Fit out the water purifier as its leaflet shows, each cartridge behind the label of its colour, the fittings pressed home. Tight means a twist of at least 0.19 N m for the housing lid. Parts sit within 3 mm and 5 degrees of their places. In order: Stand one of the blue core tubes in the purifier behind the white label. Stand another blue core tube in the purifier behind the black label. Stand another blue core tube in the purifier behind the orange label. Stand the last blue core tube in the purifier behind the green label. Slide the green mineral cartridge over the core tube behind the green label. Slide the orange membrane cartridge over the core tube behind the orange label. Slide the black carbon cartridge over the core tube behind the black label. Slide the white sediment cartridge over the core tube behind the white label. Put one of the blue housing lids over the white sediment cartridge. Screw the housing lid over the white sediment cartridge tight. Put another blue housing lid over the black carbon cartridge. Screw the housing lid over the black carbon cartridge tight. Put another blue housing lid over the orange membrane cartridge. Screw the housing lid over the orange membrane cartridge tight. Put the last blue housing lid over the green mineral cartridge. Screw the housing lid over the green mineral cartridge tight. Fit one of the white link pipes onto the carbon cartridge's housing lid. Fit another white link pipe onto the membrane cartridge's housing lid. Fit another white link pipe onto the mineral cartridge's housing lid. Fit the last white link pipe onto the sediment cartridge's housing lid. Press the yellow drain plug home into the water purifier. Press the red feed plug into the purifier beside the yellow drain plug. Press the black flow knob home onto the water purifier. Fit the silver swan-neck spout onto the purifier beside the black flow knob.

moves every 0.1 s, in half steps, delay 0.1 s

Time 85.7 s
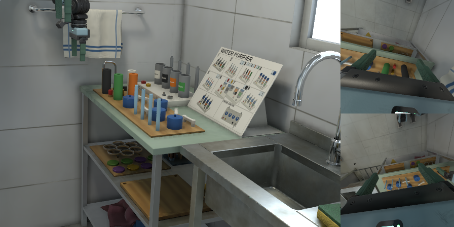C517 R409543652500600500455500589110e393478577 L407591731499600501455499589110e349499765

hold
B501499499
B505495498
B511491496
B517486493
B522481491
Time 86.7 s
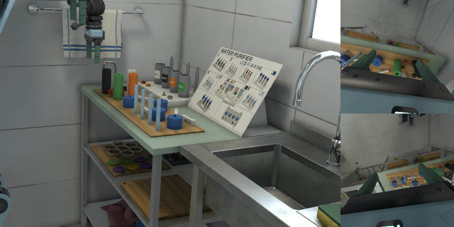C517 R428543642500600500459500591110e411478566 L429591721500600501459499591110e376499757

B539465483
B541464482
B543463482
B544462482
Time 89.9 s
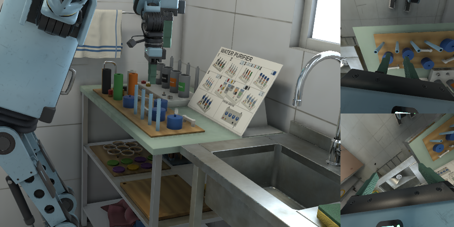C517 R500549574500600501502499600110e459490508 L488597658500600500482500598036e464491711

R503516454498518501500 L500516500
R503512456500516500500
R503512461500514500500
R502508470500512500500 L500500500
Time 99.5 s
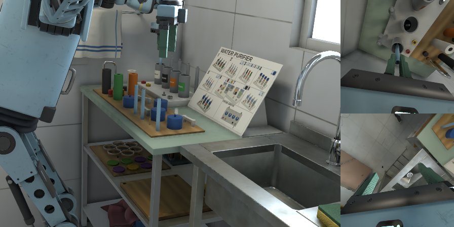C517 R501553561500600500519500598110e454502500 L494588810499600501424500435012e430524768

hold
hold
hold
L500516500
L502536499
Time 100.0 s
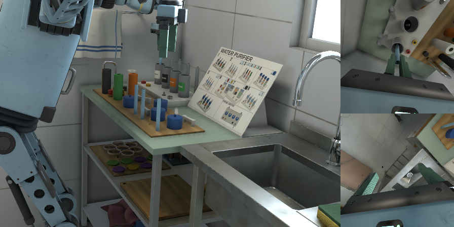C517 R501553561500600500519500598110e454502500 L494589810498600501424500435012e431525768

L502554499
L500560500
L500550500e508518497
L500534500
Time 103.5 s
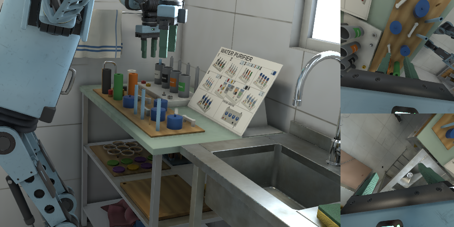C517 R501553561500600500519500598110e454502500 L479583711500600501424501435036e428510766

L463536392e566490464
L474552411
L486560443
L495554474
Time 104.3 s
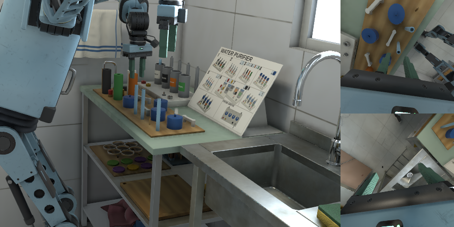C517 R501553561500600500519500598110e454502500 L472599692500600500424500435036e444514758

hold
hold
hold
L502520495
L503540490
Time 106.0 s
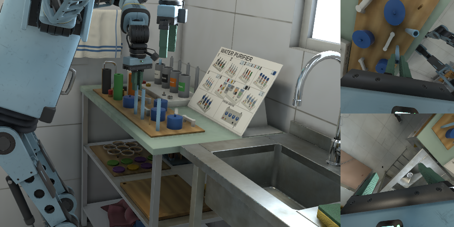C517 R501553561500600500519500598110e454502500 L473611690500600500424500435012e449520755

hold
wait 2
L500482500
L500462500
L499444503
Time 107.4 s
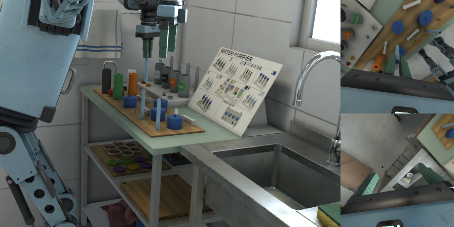C517 R501553561500600500519500598110e454502500 L483581723500600499454499411012e422511769

L536474623502442499500e468504512
L537474625502442499500e481502507
L537472625502442499500e494500502
L537476625503442501500e508498497
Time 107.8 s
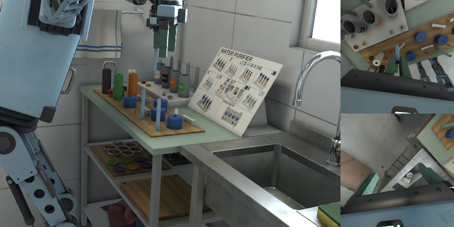C517 R501553561500600500519500598110e454501500 L492575750500600499496499400012e417512771

L539476626503444501500e519496493
L539478626502448499500e533498490
L538482622502454499500e544498486
L533496609502466499500
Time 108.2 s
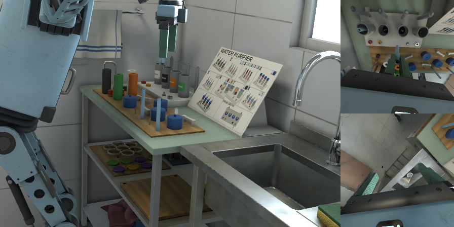C517 R501553561500600500519500598110e454502500 L500570777500600499535499406012e423511769

L528508590502480499500
L518526555
L511536524503498501500
L506530506
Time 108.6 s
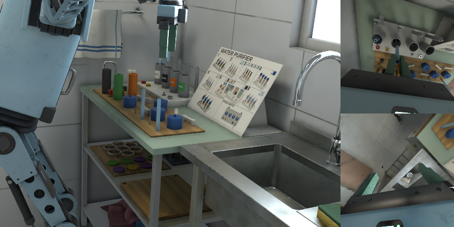C517 R501553561500600500519500598110e454502500 L504575790500600499543499410012e431515766

L503518501
hold
L500504500
hold
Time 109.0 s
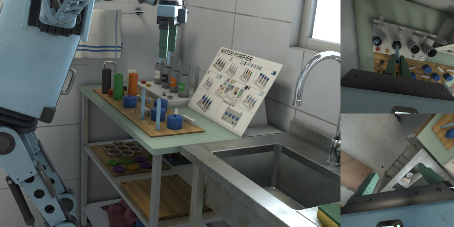C517 R501553561500600500519500598110e454502500 L504577791500600500543500410012e431516766

hold
hold
L500516500502500499500
L500532500
L498540501503500501500
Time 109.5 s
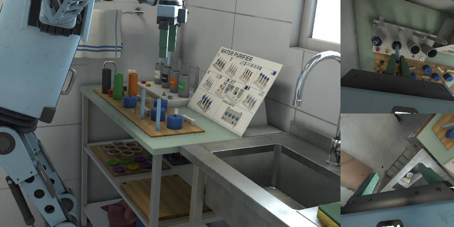C517 R501553561500600500519500598110e454502500 L504579790500600501543501410012e431517767

L500540500
L500534500
L500522500
L500514500
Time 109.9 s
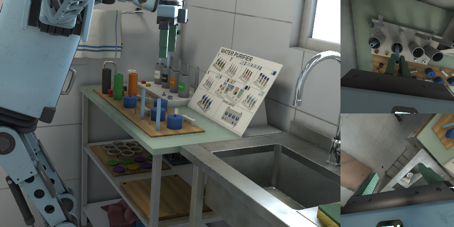C517 R501553561500600500519500598110e454502500 L504587790499600501543502410012e432520767

L500510500
hold
hold
L500500500
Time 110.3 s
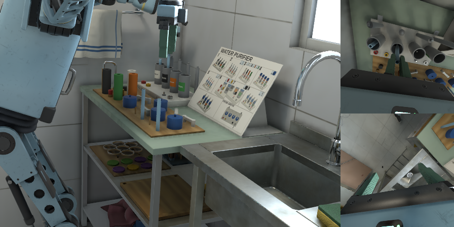C517 R501553561500600500519500598110e454502500 L504589790499600501543502410012e432521767

hold
L500504500
L500518500
L500534500
L502552499
L502560499
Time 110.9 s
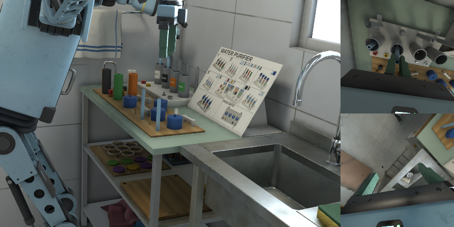C517 R501553561500600500519500598110e454502500 L504594790499600501543502410012e433524767

L501550502
L501534502
L500520500
L500512500502500499515
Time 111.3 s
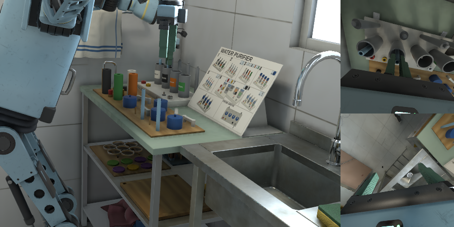C517 R501553561500600500519500598110e454502500 L504604790499600501543501410012e434528766

hold
hold
hold
hold
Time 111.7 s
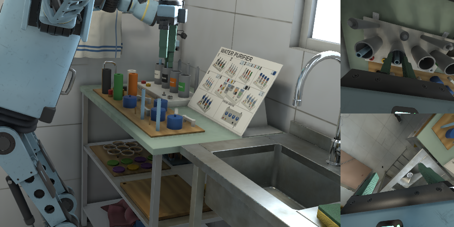C517 R501553561500600500519500598110e454502500 L504605791499600502543502410027e434528766

hold
L500482500
L499462498e498476501
L498442490
L495430474500500500509
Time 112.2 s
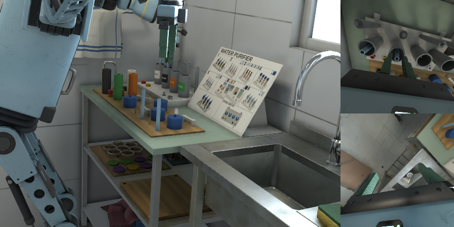C517 R501553561500600500519500598110e454502500 L504597790500600502543502410027e432523767

L488434443498500501500
L485446410
L482462390
L478476380
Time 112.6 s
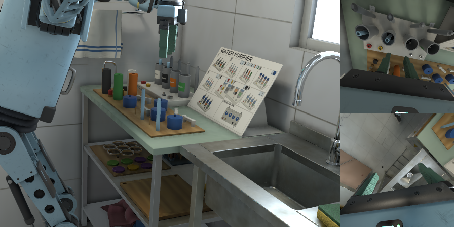C517 R501553561500600500519500598110e454502500 L501585772500600501543501410036e425516769

L478486374e485478501
L478494374e499480496
L478496374e508480493
L478498374e517480489
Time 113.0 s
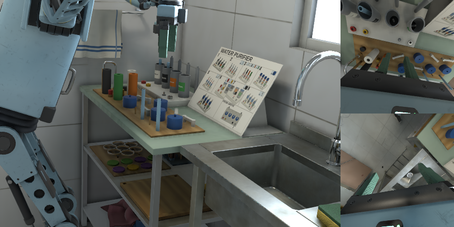C517 R501553561500600500519500598110e454502500 L495583746500600502543502410036e423512769

L477498372497500499500e526480484
L477500372e535482479
L478498374e545480471
L480500373496500501500e555478463
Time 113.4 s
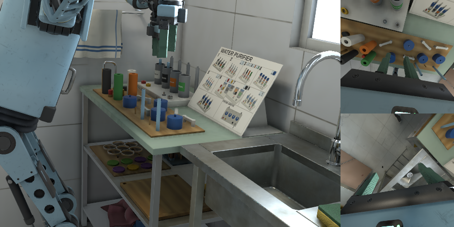C517 R501553561500600500519500598110e454501500 L490583718501600501543501410036e430507764

L477502372e560476455
L477504372
L477514377
L479524382
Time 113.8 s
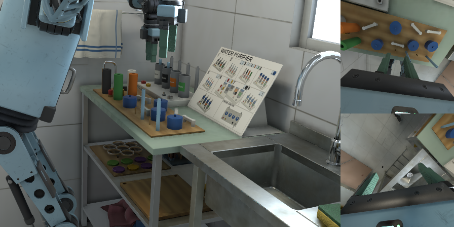C517 R501553561500600500519500598110e454501500 L484584691500600500543500410036e444503753

L483542400
L487554424e559514440
L493556458
L499546485
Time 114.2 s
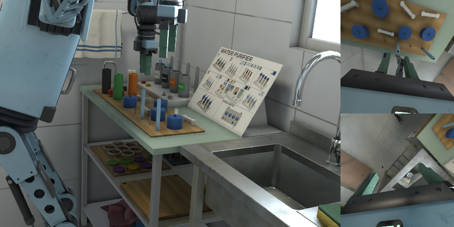C517 R501553561500600500519500598110e454501500 L481594674500600500543500410036e457505740

L499532498
L501516502
L500506500
L500502500
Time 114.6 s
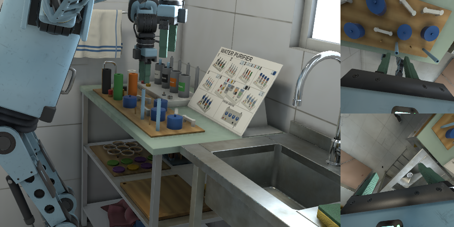C517 R501553561500600500519500598110e454501500 L481599674500600500543500410036e458508740

hold
hold
hold
L501514502
L501528502500498500500
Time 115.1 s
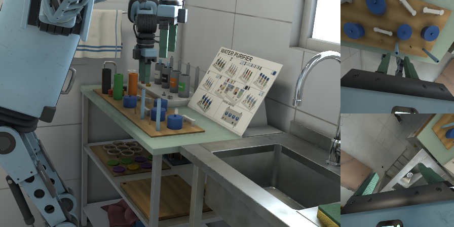C517 R501553561500600500519500598110e454501500 L481600674500600500543500410036e459509740

L499540503
L498546501
L498540501
L500528500
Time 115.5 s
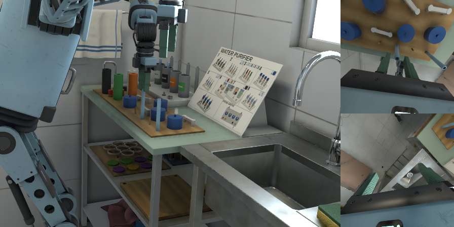C517 R501553561500600500519500598110e454501500 L480609674500600500544500410036e461514739

L500516500
L500510500e504498494
Le502496495
hold
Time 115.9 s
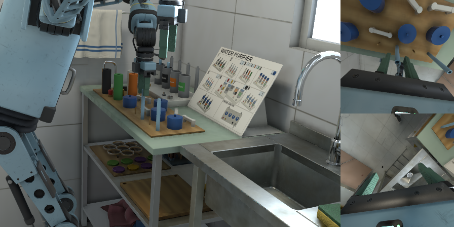C517 R501553561500600500519500598110e454502500 L480612674500600500544500410036e462515738

L500498500500500500464
hold
hold
L500500500
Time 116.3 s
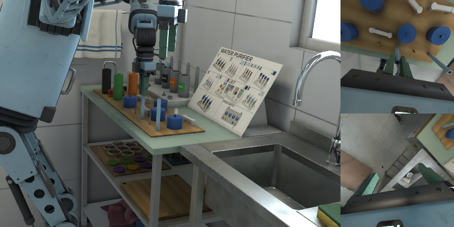C517 R501553561500600500519500598110e454502500 L480611674500600500544500410013e462515738

hold
hold
L500484500
L500464500
L501444502
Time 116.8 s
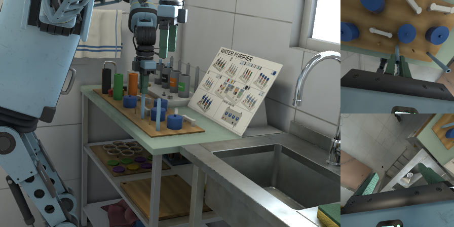C517 R501553561500600500519500598110e454502500 L480608674500600500544500410012e461513739

L501434508
L510426533
L519424563e443458548
L528432590e434472558
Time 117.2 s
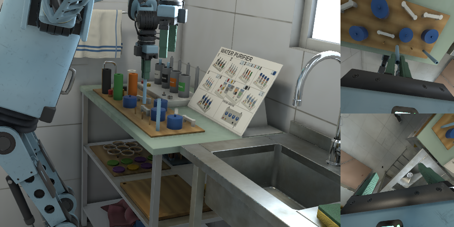C517 R501553561500600500519500598110e454501500 L483592682500600500544500410012e452505746

L534444607e431490563
L536458617e433502556
L537464621
L537472621
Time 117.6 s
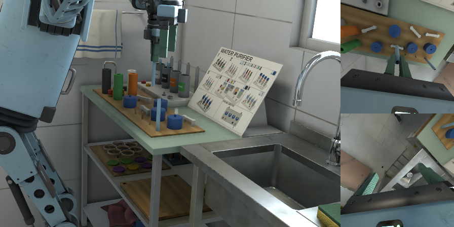C517 R501553561500600500519500598110e454502500 L491582706500600499544499410012e438504759

L537474621
L538474622
L540474622e476506515
L540474622e488502507
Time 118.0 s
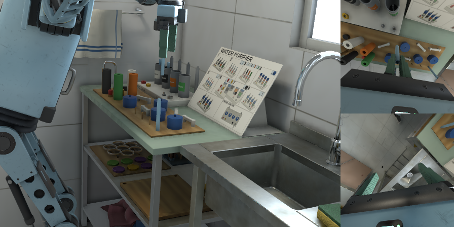C517 R501553561500600500519500598110e454502500 L500576732500600499544499410012e430507764

L540474622e497504503
L538480622e508508499
L539482620
L534498605
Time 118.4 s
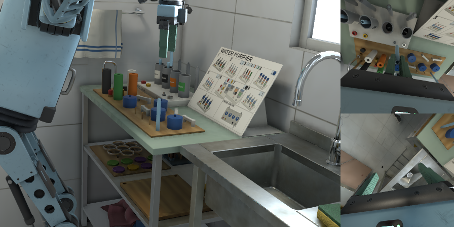C517 R501553561500600500519500598110e454502500 L509571759499600499544499410012e432509764

L528508583
L518526551
L510536522
L506530504
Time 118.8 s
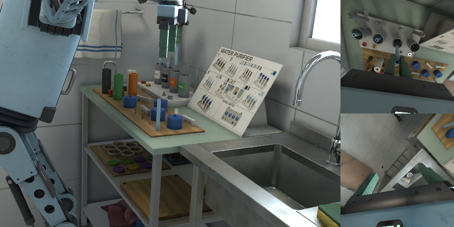C517 R501553561500600500519500598110e454502500 L513576771499600499544500410012e436513763

L502516499
L499508498
hold
hold
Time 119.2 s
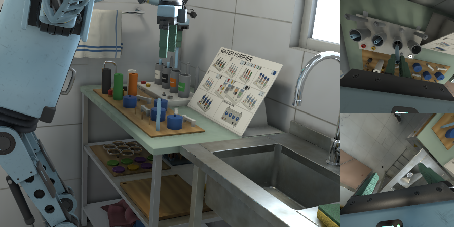C517 R501553561500600500519500598110e454502500 L513578771500600500544500410012e436514763

L502500499
hold
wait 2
L501514497
L503530497
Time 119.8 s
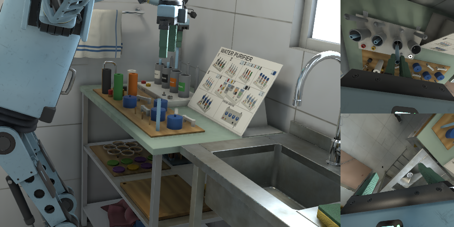C517 R501553561500600500519500598110e454502500 L513578771500600500544500410012e437515763

L504540499502500499500
L502538499
L500530500
L500522500
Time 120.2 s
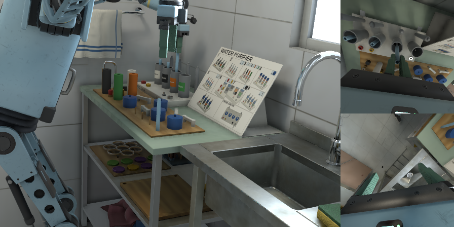C517 R501553561500600500519500598110e454502500 L514586771500600501544500410012e438518763

L500514500
L502510499
hold
hold
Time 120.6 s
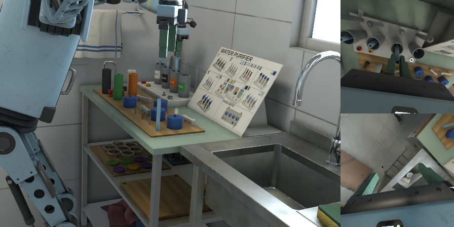C517 R501553561500600500519500598110e454502500 L514589771500600500544501410012e438519763

hold
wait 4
L502516499
L503534501
L503554501
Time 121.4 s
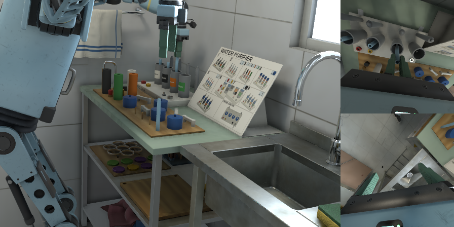C517 R501553561500600500519500598110e454502500 L514591771500600501544501410012e439521763

L503560501
L500552500
L500536500
L502522499e507504495
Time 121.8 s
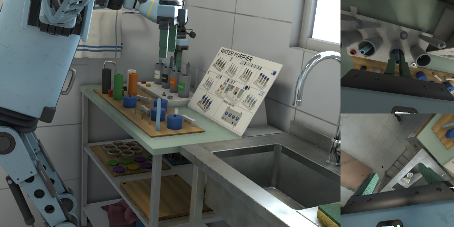C517 R501553561500600500519500598110e454502500 L514602771500600500544500410012e440526762

L502514499500500500515
hold
hold
hold
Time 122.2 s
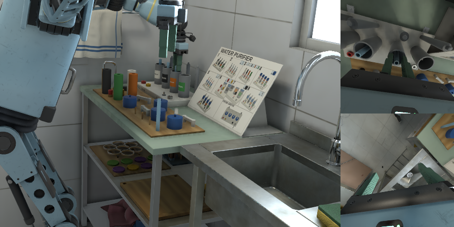C517 R501553561500600500519500598110e454501500 L514605771500600501544500410027e441526762

hold
hold
L500482500
L499462498
L498442490
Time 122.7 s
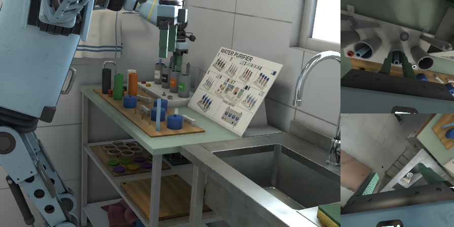C517 R501553561500600500519500598110e454501500 L514602771500600501544500410027e440524762

L496432476501500502509
L495434444
L492446412
L486462390498500501500
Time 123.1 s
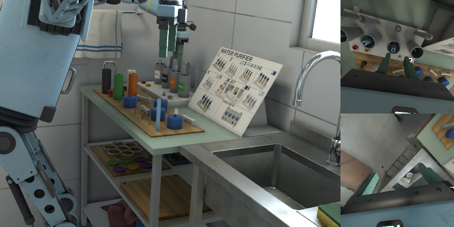C517 R501553561500600500519500598110e454501500 L513589762500600501544501410036e437516763

L486474379e499468492
L485488376e514472484
L486494373e519476481
L484498374e529482475
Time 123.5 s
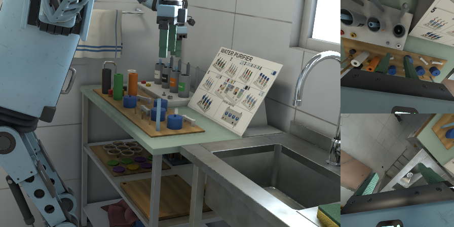C517 R501553561500600500519500598110e454502500 L509584736500600501544501410036e439510760

L487494375e532478470
L485498376e540482462
L487496375e545480454
L484500374
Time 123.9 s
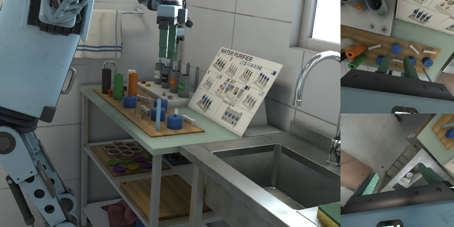C517 R501553561500600500519500598110e454501500 L505583709500600501544501410036e447505751

L484500374
L487496375
L485498376498502501500
L485500376e546484422
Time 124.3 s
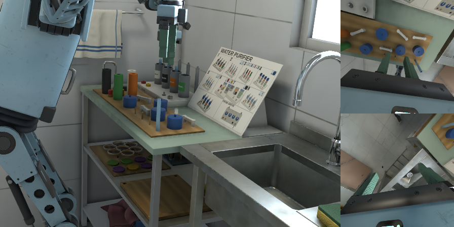C517 R501553561500600500519500598110e454501500 L502583681500600501544501410036e458503737

L485506376
L488514377
L486528384
L488542402
